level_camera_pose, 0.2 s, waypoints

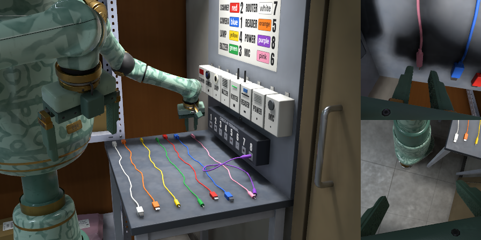R -176 229 628, -12 93 34, 72 -16 68, 110. L 40 523 1565, 2 92 39, -99 7 -12, 26. Base. Camera 1394, 0 30 95, 100 2 0
R456557407488593534572484568110 L510631641502592539401507488026 B500500500

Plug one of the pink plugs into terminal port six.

R456557407488594533572485568110 L510631641502592539401507489026 B500500499
